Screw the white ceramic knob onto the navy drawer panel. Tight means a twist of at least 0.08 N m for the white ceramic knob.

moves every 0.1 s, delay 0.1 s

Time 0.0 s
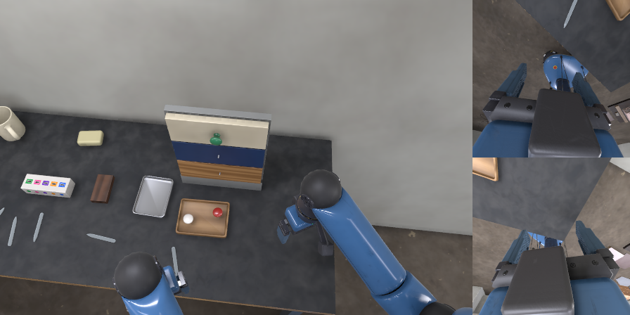C560 R542710324500600500592500539094e591675266 L462710286500600500592500539094e499677220

hold
R500502500 L500502500
R500507500e500507500 L500507500e500507500
R500514500e500516500 L500514500e500515500
R500520500e500520500 L500520500e500520500
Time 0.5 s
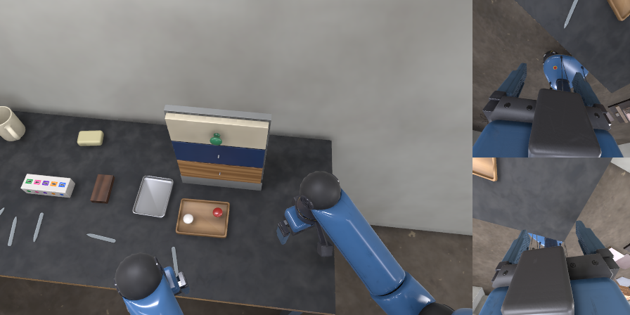C560 R542713324500600500592500539094e591676266 L462713286500600500592500539094e499678220

R500524500e501521499 L500524500e501520499
R500524500e501520499 L500524500e501520499
R500521500e500520500 L500521500e500520499
R500519499e500520500 L500519500e500520500
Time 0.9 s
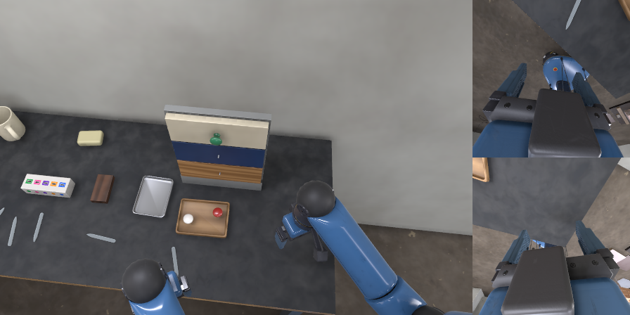C560 R542723325500600500592500539094e591685266 L461723286500600500592500539094e499687220

R500519499e500520500 L501519500e500520500
R500519500e500520500 L500518500e500520500
R500519500e500520500 L500519500e500520500
R500519500e500520500 L500520500e500520500
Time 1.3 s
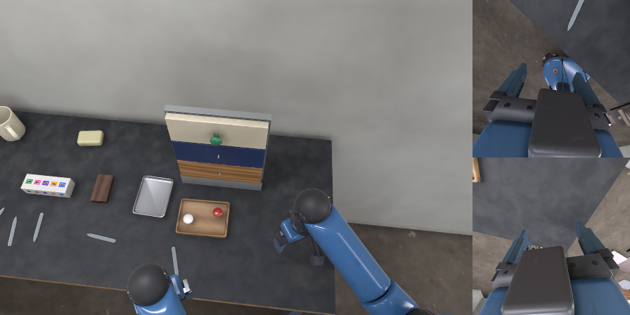C560 R542732324500600500592500539094e591694266 L462732286500600500592500539094e499696220

R501520500e500520500 L500520499e500520500
R501519500e500520500 L500519499e500520500
R500516500e499520501 L500516500e500520501
R500511500e499517501 L500511500e499517502
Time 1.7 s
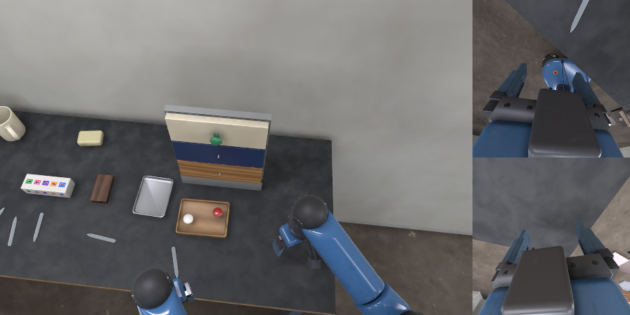C560 R542741324500600500592500539094e591703266 L462741286500600500592500539094e499705219

Re499509501 Le499509501
hold
hold
R500501499
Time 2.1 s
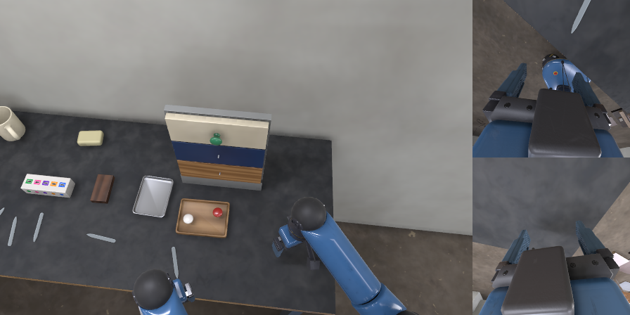C560 R542743325500600500592500539094e591708266 L461742286500600500592500539094e499709220

hold
L501500502500499500500
L501500509500496500500
L502500517500492500497
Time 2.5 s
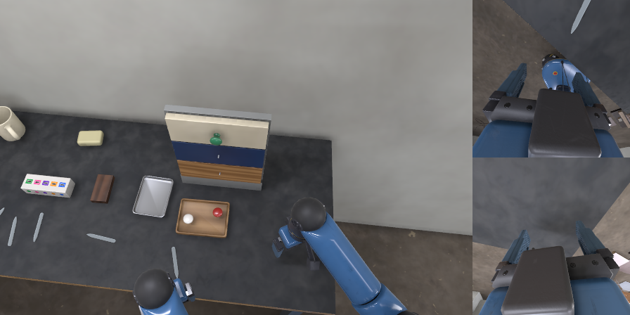C560 R542743324500600500592500539094e591708266 L462743287500600500591500541094e498709220

L503500525500487500500
L503500531500484500488
L503500533500484500500
L503500534500484500487
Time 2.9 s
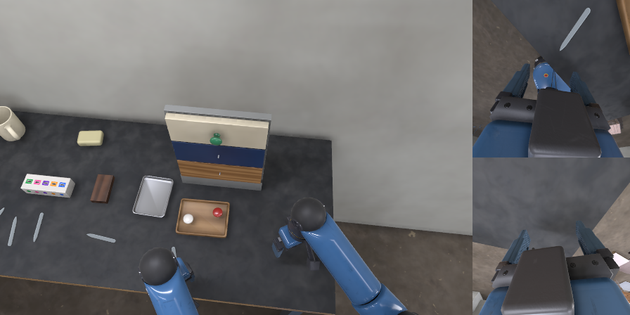C560 R542743324500600500592500539094e591708266 L463743299500600500581500559082e496707228

L504500534501483500500
L504499533501483500487
L503499533500483500500
L503499533500484500490
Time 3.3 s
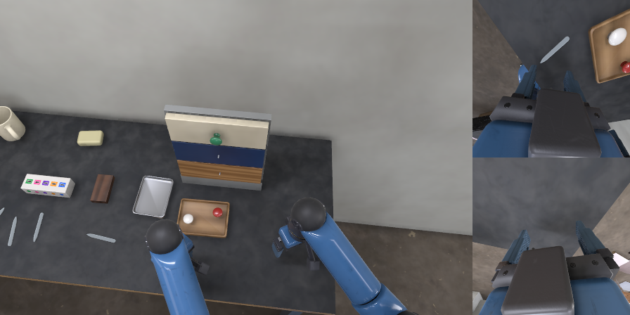C560 R542743324500600500592500539094e591708266 L464743314500600500563500578056e493704240

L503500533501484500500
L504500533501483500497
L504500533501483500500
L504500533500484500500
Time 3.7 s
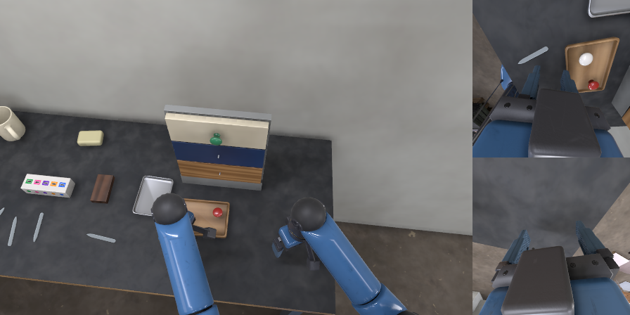C560 R542743324500600500592500539094e591708266 L466743329500600500541500591043e490697252

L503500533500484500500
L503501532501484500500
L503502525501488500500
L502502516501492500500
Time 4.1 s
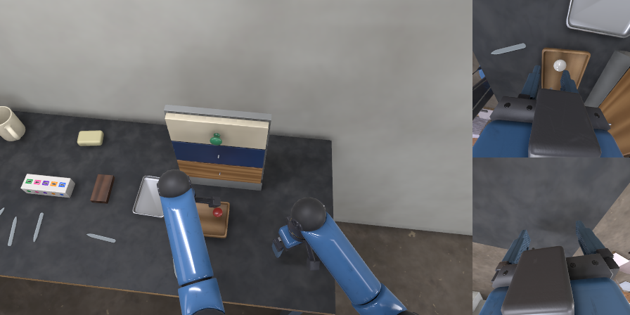C560 R542743325500600500592500539094e591708266 L467744343500600499518501598043e489688265

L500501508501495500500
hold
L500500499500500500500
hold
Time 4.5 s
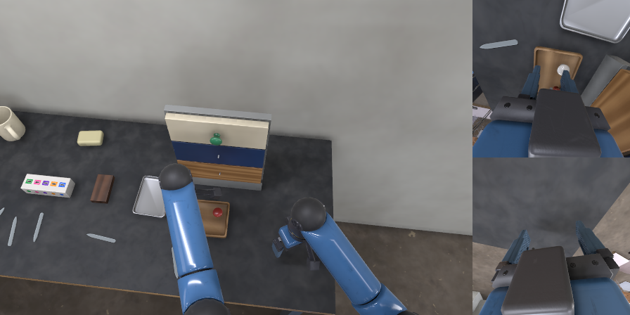C560 R542743324500600500592500539094e591708266 L468744346500600500511500599043e489685269

L501500502500500500494
L503503511
L505507519
L506515517
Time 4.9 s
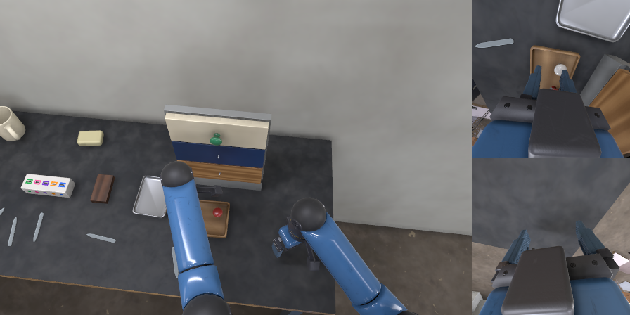C560 R542743324500600500592500539094e591708266 L468745350500600500511500599037e488683271

L504522512
L501521505
L500514501
L500508500
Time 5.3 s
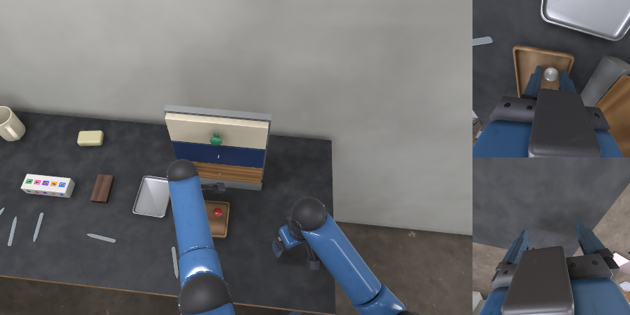C560 R542743325500600500592500539094e591708266 L470754354500600499512501599037e488674279

L500502500
hold
hold
L500500500500500500463
